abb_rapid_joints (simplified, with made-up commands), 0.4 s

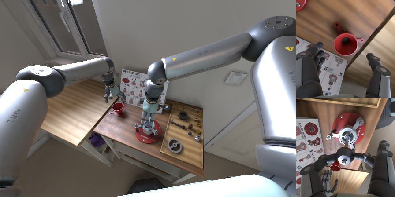R joints 117 22 -116 117 -62 7 21, 481 -58 215, 14 8 -99, -94 31 -11, 38, tips 0 -30 130, 23 89 140, 0 26 131, -23 78 145. L joints 99 11 -122 51 -70 25 40, 687 169 145, 1 0 -100, 4 100 0, 113, tips 0 66 145, 23 -65 147, 0 -65 147, -23 -65 147. Torso joints 830. Base. Camera 138 -10 699, 70 -9 -71, -13 -99 0
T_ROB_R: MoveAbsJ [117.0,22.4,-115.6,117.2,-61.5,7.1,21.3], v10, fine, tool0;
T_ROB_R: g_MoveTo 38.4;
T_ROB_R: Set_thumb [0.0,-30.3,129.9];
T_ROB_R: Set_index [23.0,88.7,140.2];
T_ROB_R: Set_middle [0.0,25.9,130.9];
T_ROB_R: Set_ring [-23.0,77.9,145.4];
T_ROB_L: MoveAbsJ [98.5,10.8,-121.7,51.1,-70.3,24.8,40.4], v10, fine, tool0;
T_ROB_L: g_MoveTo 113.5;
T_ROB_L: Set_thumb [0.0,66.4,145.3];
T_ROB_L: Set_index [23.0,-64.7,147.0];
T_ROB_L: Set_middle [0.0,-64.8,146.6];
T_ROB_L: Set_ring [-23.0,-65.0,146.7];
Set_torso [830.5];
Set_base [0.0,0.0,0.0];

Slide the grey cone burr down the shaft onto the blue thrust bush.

T_ROB_R: MoveAbsJ [112.2,33.1,-115.6,124.8,-53.1,-6.2,25.0], v150, fine, tool0;
T_ROB_R: g_MoveTo 23.6;
T_ROB_R: Set_thumb [0.0,-8.8,117.2];
T_ROB_R: Set_index [23.0,90.4,139.6];
T_ROB_R: Set_middle [0.0,-4.7,114.2];
T_ROB_R: Set_ring [-23.0,78.4,144.6];
T_ROB_L: MoveAbsJ [98.5,10.7,-121.7,50.9,-70.3,24.9,40.4], v10, fine, tool0;
T_ROB_L: g_MoveTo 114.1;
T_ROB_L: Set_thumb [0.0,66.7,145.2];
T_ROB_L: Set_index [23.0,-64.3,146.7];
T_ROB_L: Set_middle [0.0,-65.6,146.3];
T_ROB_L: Set_ring [-23.0,-65.2,147.1];
